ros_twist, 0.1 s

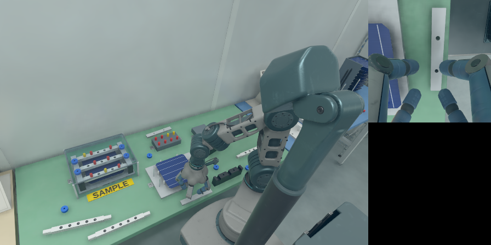R 286 49 65, 0 0 -100, -67 74 0, 48, tips 0 -34 158, 33 0 158, 0 33 158, -32 0 158. Base. Camera -150 453 921, 62 -45 -64, -52 -85 10

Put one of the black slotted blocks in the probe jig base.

twist: {linear: {x: 0.002, y: -0.099, z: 0.118}, angular: {x: 0.00, y: 0.00, z: 0.00}}
gripper: {position: 0.052}
thumb: {thumb_x: 0.000, thumb_y: 0.000, thumb_z: 0.000}
index: {index_x: 0.000, index_y: 0.000, index_z: 0.000}
middle: {middle_x: 0.000, middle_y: 0.000, middle_z: 0.000}
ring: {ring_x: 0.000, ring_y: 0.000, ring_z: 0.000}
cmd_vel: {linear: {x: 0.000, y: 0.000}, angular: {z: 0.00}}
